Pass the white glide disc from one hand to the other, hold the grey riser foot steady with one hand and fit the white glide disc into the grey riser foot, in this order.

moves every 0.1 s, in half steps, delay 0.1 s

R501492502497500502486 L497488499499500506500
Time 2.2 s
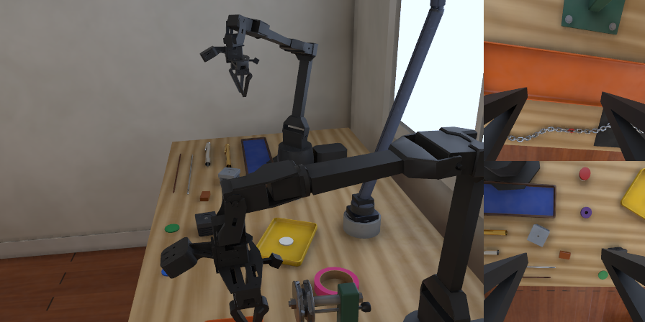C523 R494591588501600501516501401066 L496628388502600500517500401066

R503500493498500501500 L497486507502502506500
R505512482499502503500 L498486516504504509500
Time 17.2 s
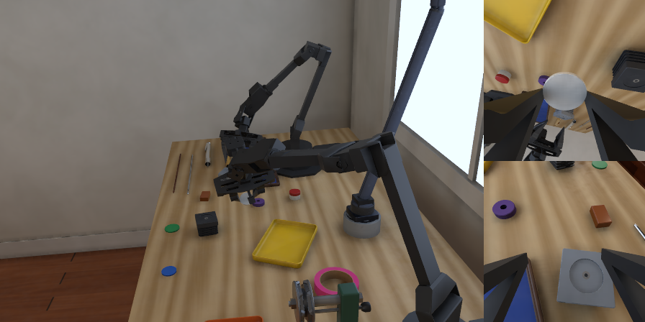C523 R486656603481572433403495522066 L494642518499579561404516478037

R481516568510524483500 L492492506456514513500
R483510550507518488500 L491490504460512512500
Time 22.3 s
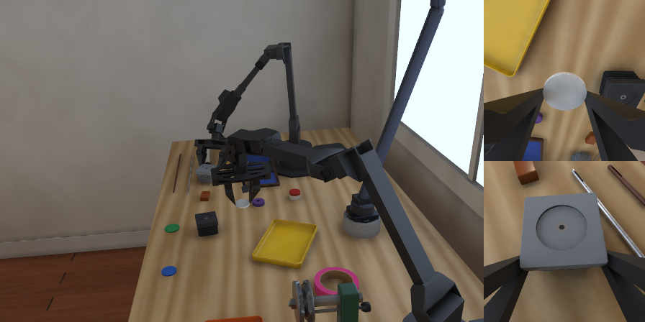C523 R462665614483580442405504532059 L492645517499594534402505483037

R543452411501484504500
R561470382501480504500
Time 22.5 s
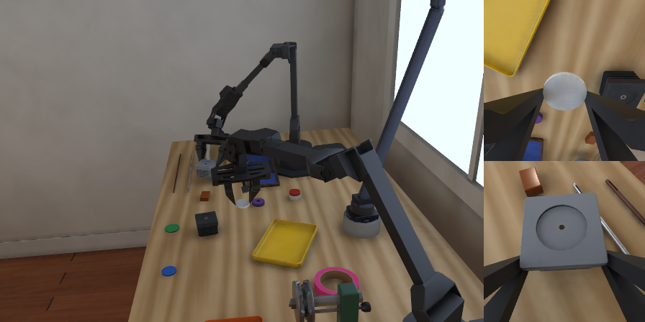C523 R463661611484580442405503531059 L492645517499594534402505483037

R569480369499478503500
R567482363499478506500
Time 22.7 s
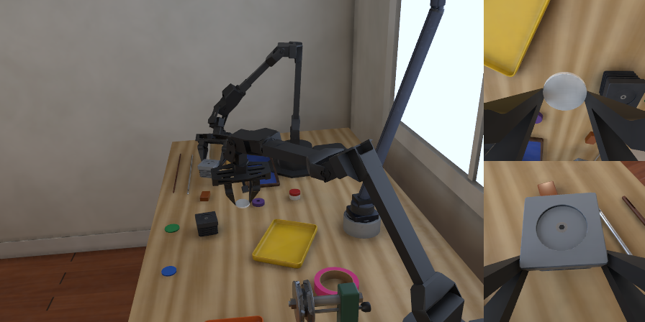C523 R468660602488580442403503525059 L492645517499594534402505483037

R562486359499480506500
R556490354499480506500
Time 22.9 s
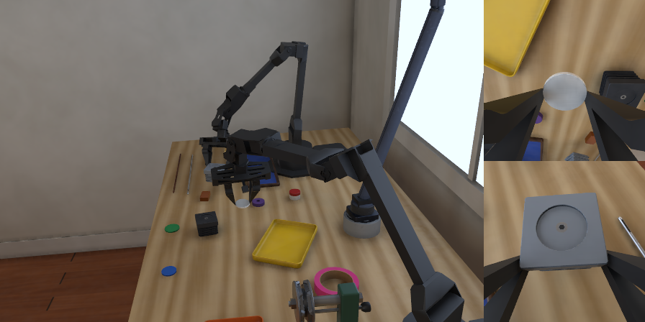C523 R473659592491580441402503519059 L492645517499594534402505483037

R547492348498480504500
R542494347498478504500
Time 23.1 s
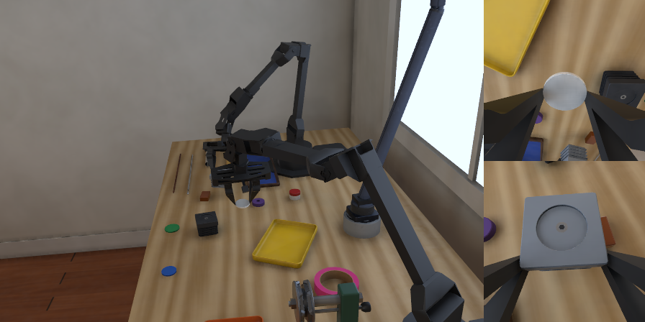C523 R478659581494581441401503514059 L492645517499594534402505483037

R535494341496478505500
R533496341496478505500
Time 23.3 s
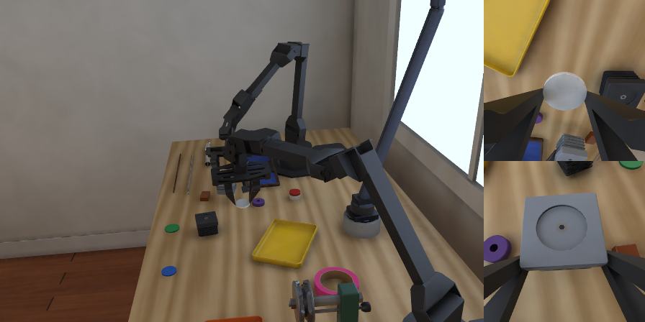C523 R482660569498581441400503508059 L492645517499594534402505483037

R530496337496478505500
R530498337496480505500 L499478513
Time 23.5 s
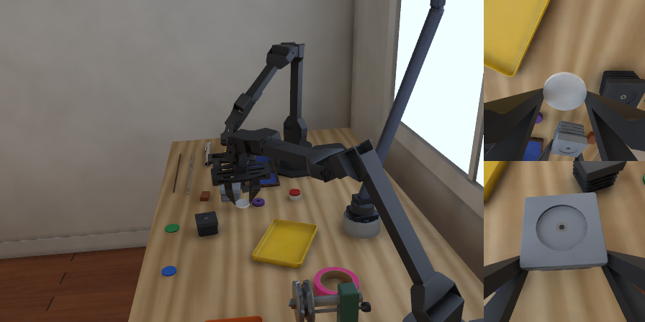C523 R485661557501581441400503501059 L492645517499594534402505483037

R529500343496480505500 L498480518
R526512370496482505500 L497488528
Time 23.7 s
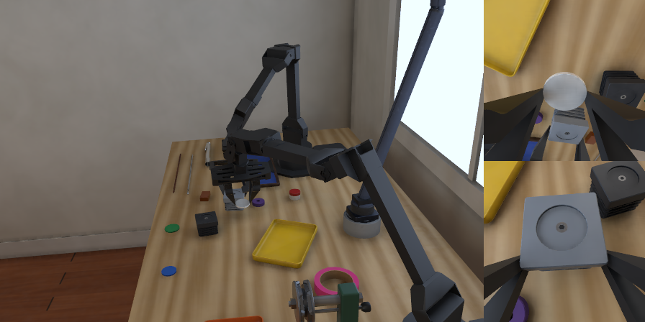C523 R488662545504581441400502496059 L492645518499594534402505483037

R517526404496486505500 L497494538506502506500
R510534447497492502500 L499500544
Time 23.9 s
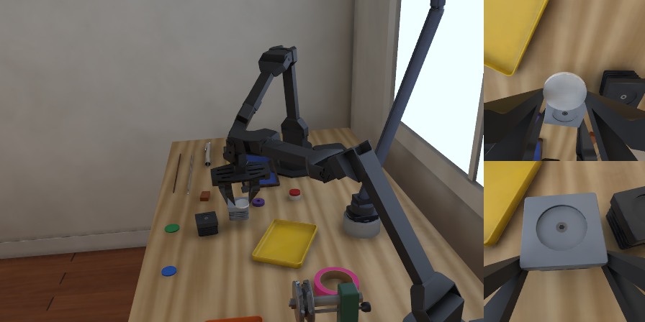C523 R491664536507581442400502491059 L492646519499594534402505483037

R506536477498496501500 L498500547
R503522491 L496496541505502504500
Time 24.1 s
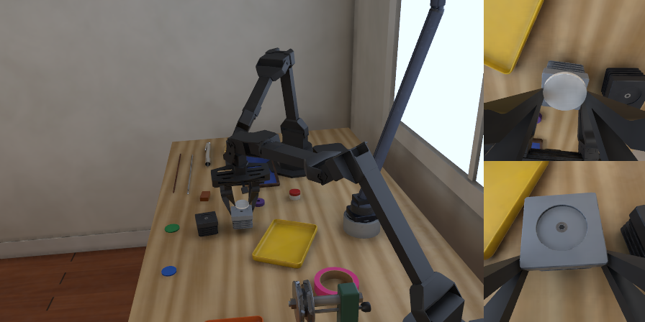C523 R492668533508581442401502488059 L492648521499594534401505484037

R503510493 L495490532
R504506495 L496484522
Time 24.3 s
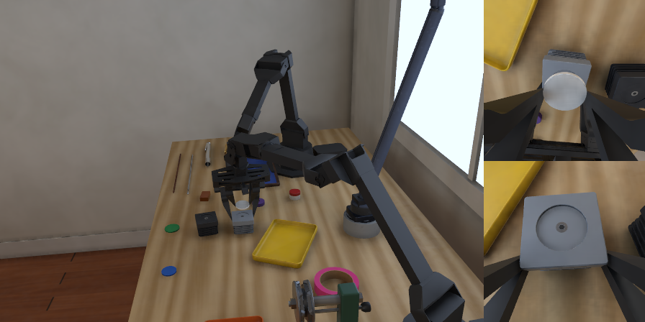C523 R492670532508581442401502488059 L492650524499594534401505484037

hold
hold
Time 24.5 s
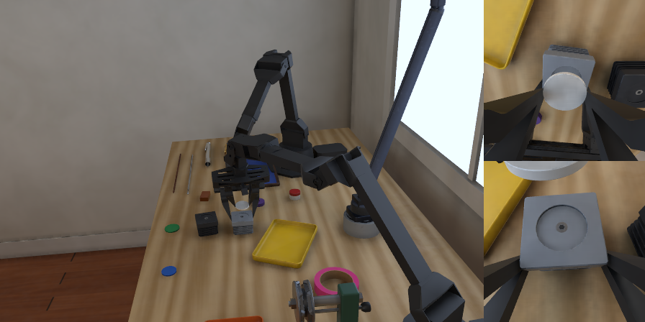C523 R492670532508581441401502489059 L491651525499594534401505484037

hold
L499476513506500506500
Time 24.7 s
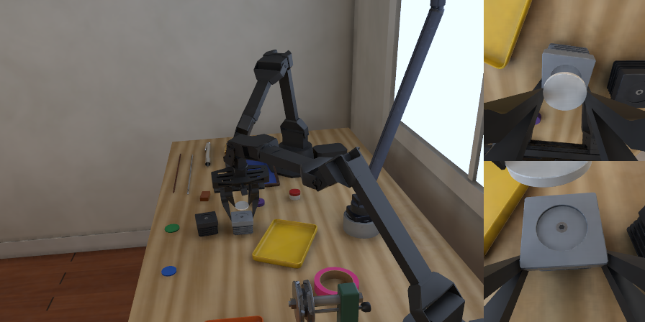C523 R492670532508580441401502489059 L491651525499594534401505484037

L498480516506498506500
L496490522506496506500
L495502525506494506500
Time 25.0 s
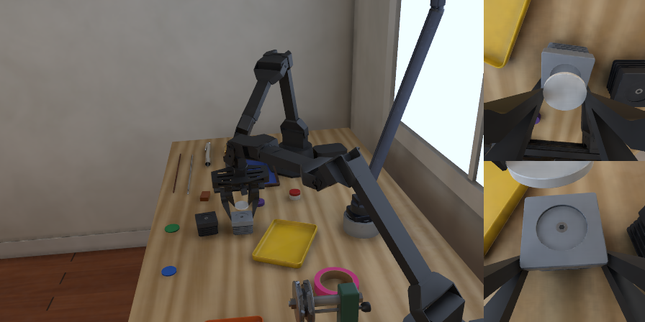C523 R492670532508580441401502489059 L491651526498594535401504484037

L494510531508494504500
L492506532508494504500
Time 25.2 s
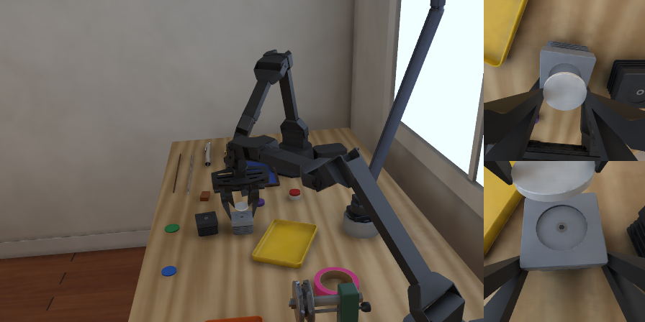C523 R492670532508580441401502489059 L491653527498594535402504482037

L493500529
L492492524
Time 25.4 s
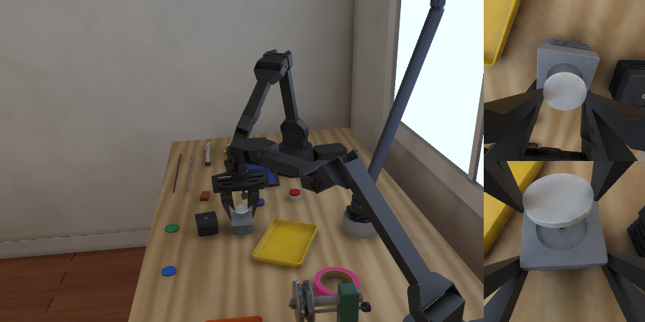C523 R492670532508580441401502489059 L490656528497594535402505480037

L495482521508498504500
hold
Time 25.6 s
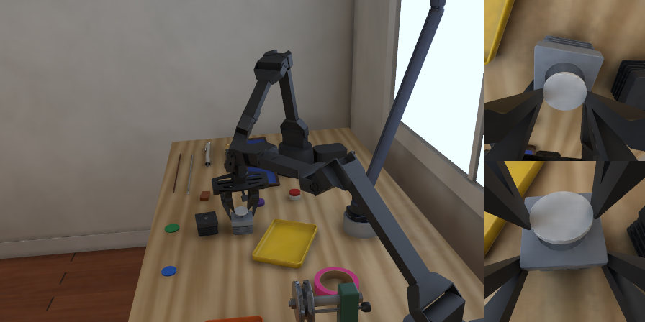C523 R492670532508580441401502489059 L490658529497594535402505480037

hold
hold
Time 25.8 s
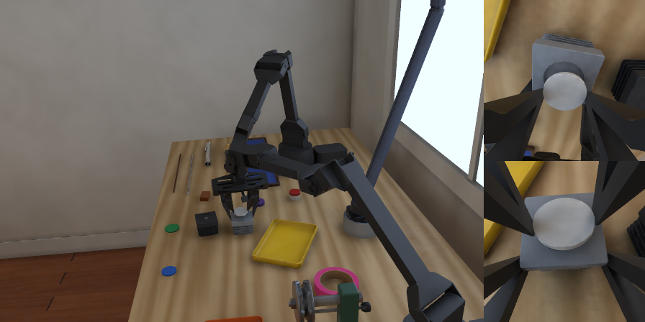C523 R492670532508580441401502489059 L490658529497593536402505479037

L500476507
L499478506
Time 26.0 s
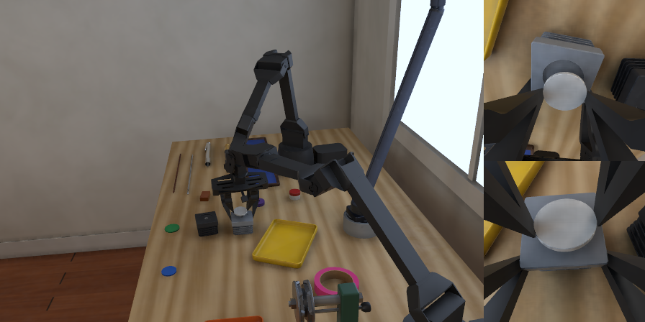C523 R492670532508580441401502489059 L490658530497593536402504479037

L499484503
L501486502
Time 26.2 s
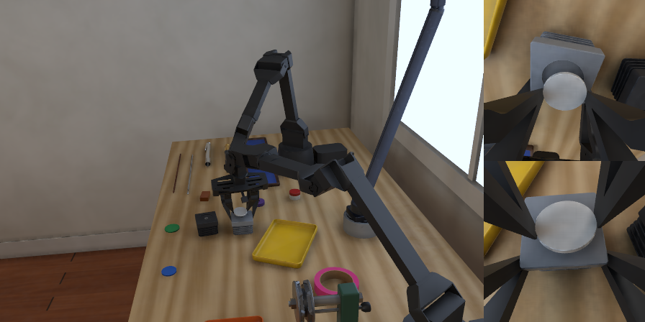C523 R492670532508580441401502489059 L490659530497593536402505479037

L499486503
L498482501503502505500
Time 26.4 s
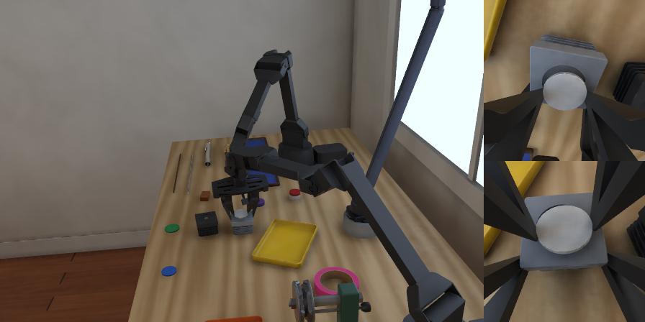C523 R492670532508580441401502489059 L490661529497593536402505479037

L496470501503500505500
L494466499
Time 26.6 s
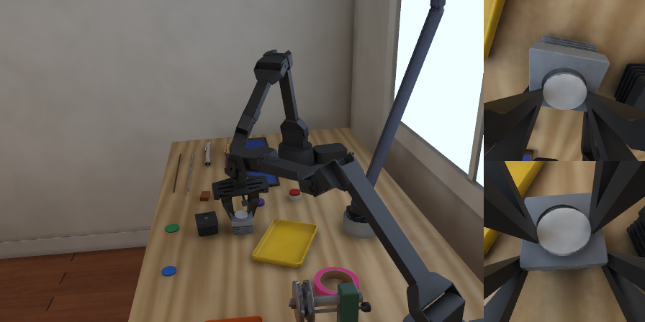C523 R492670532508580441401502489059 L490661529497593536402504479037

L496474493499498503500
L497480488497498502500
L497484488497498502500
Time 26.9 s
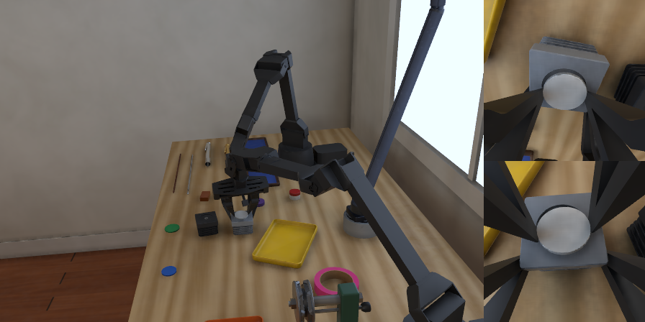C523 R492670532508580441401502489059 L490661529497594535402504479037

L495484489
hold
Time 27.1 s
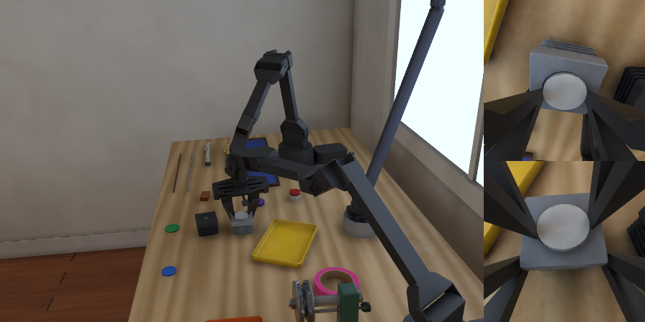C523 R492670532508580441401502489059 L490661528497594534402504479037

L494484492499498503500
hold
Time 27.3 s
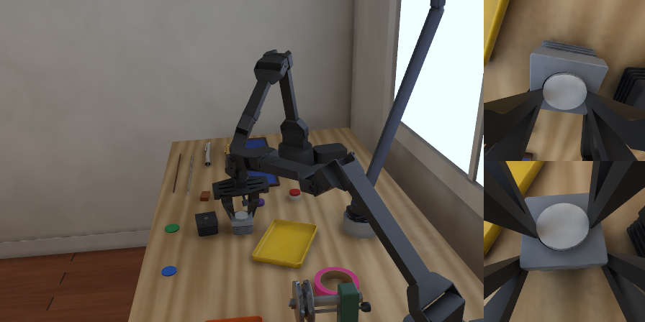C523 R492670532508580441401502489059 L490661528497594534402504479037

hold
L502482496500500500500
L510482501502500499500
L511482502
hold
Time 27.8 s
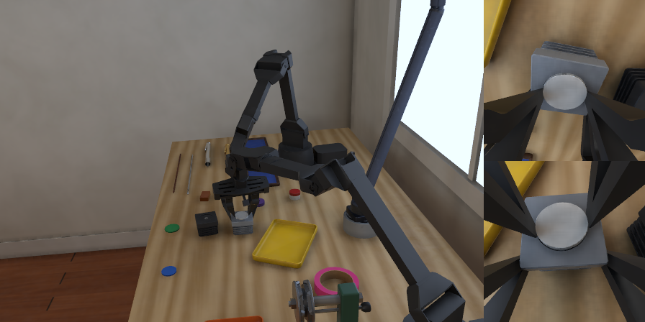C523 R492670532508580441401502489059 L490661528497594534402504478037

hold
L509482503502502499510
L509482503502502499507
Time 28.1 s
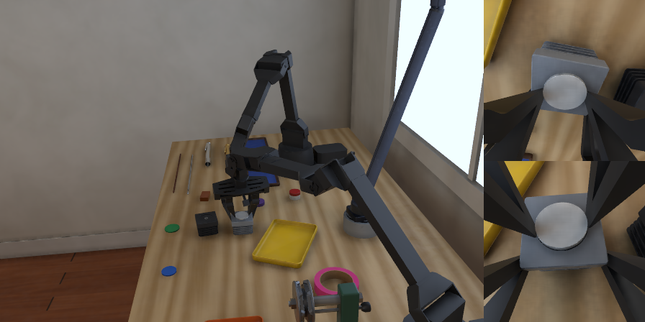C523 R492670532508580441401502489059 L491661528497594534402505478039

hold
L503482501
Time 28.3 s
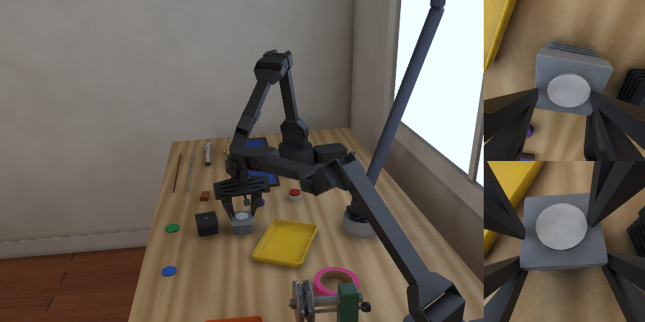C523 R492670532508580441401502489059 L491661528498594533402505479045

L498478504504500502500
L491470508505500504500
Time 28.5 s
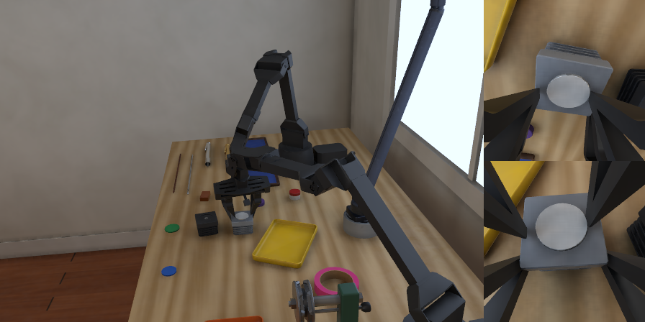C523 R492670532508580441401502489059 L491661528498594533402505479044

L487462509506500506500
L485456510
L485458510508500504482
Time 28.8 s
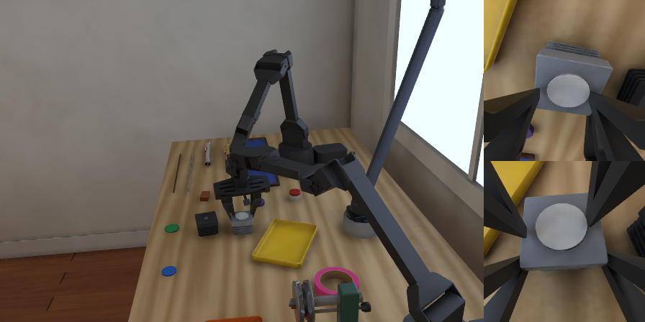C523 R492670532508580441401502489059 L491660528498594533402505479044

L487464506
hold
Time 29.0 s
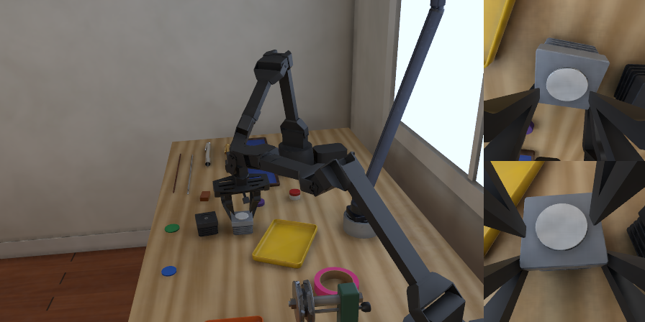C523 R492670532508580441401502489059 L491659529497594534402505479036

L489472505505500504500
L489472505
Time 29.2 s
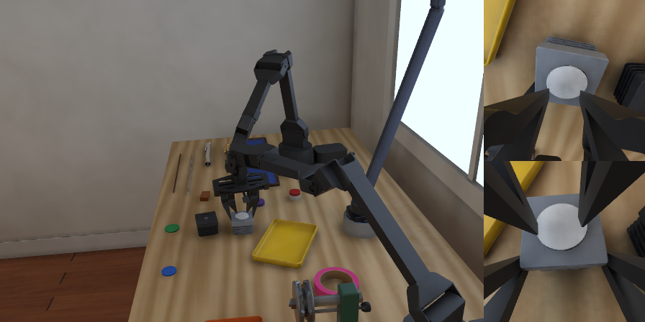C523 R492670532508580441401502489059 L491658529498594534402505479026

hold
L491476504
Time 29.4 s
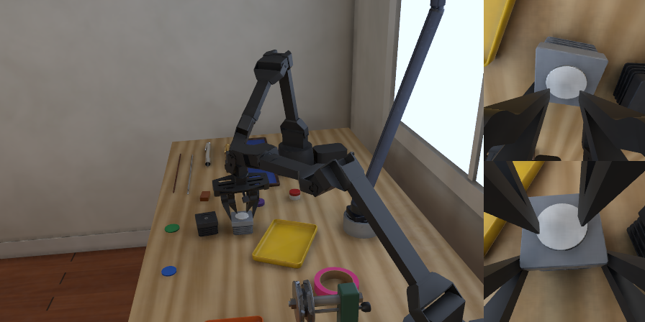C523 R492670532508580441401502489059 L491658529498594534402505479026

L491484501505500504500
L493494500504500502500
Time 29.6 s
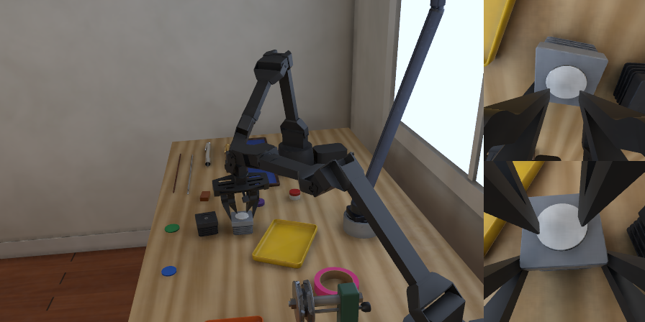C523 R492670532508580441401502489059 L491658529498594534402505479026

L495502496501500502500
L497508495500500500500
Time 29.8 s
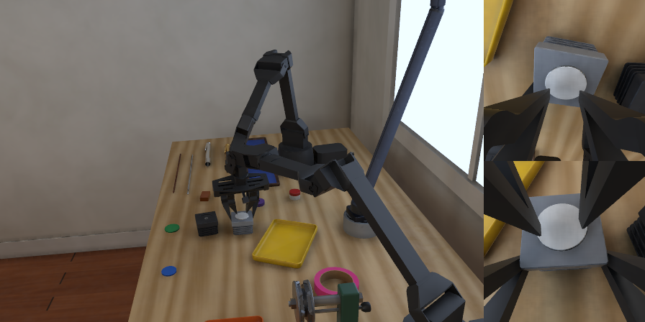C523 R492670532508580441401502489059 L491659529498594534402505480026

L496514491497500499500
L497518488494500499500
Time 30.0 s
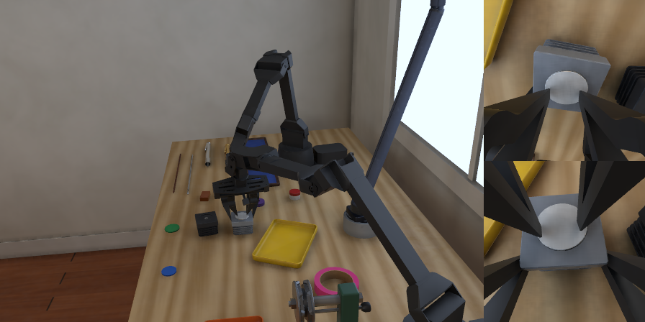C523 R492670532508580441401502489059 L491660529498594534402505480026

L500526486492500496500
L502532482
L502536482489500495500
L504536481
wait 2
L494492492498498501500
R504502499 L488450496506498506540
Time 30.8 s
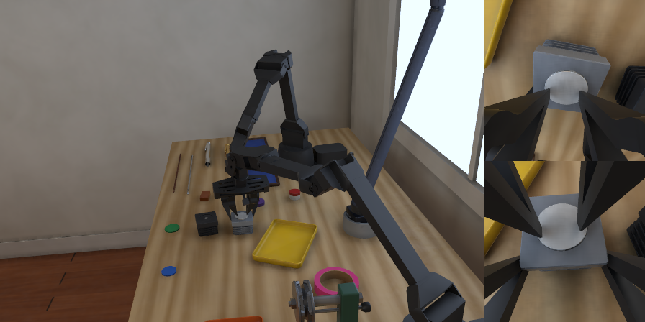C523 R492670532508580441401502489059 L491660529498594534402505480026

R500482493498498501500 L491426487
R495458489495500503500 L494404470
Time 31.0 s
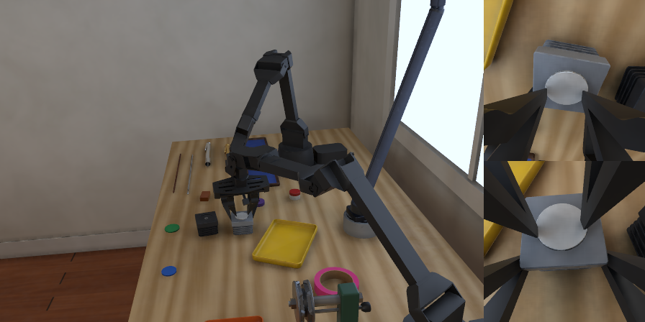C523 R492670532508580441401502489059 L491660528498594533402505480041

R489438502495502503500 L499380445
R486420522498506504500 L505368425
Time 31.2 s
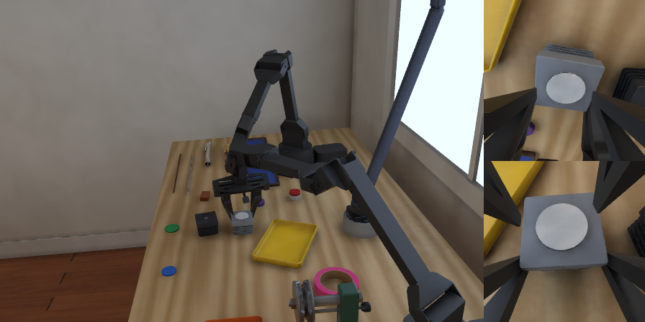C523 R492669532509581442401503489059 L491655525498594533402505479059

R475420560496512505500 L508370415
R467436602494516506500 L509380420
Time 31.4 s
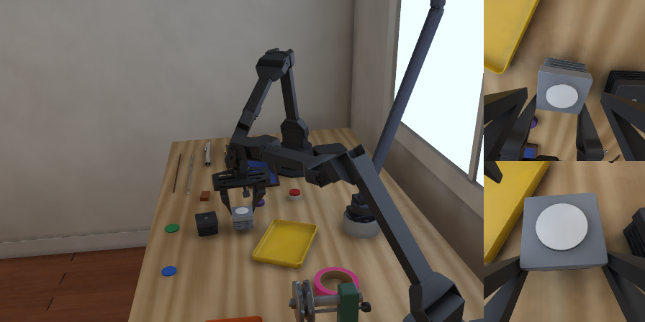C523 R492664535507581442400503491059 L492648519497594533402505479066

R462458634494520506500 L510400436508500504500
R461470647495524503500 L508420454
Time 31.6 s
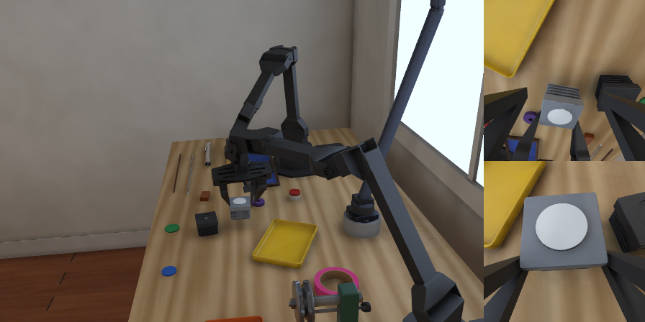C523 R489661545504581442400501495059 L493642513497594534402504479066

R465476649495526503500 L505438472
R465480649496526501500
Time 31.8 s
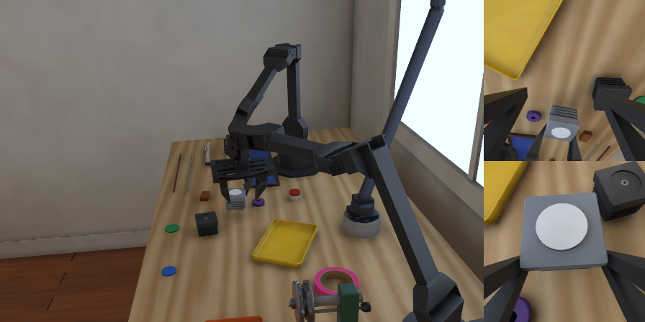C523 R487660557500581441400501502059 L493639510498594534402505479066

R463486650496526501500
R457490652497526502500
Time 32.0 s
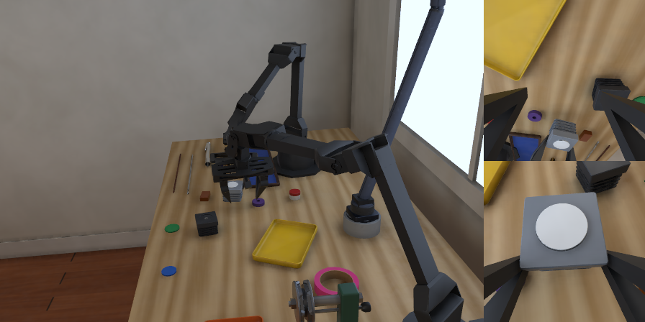C523 R484660568497581441400502508059 L494639510498594534402505479066

R455492648497526502500
R452490648497524502500
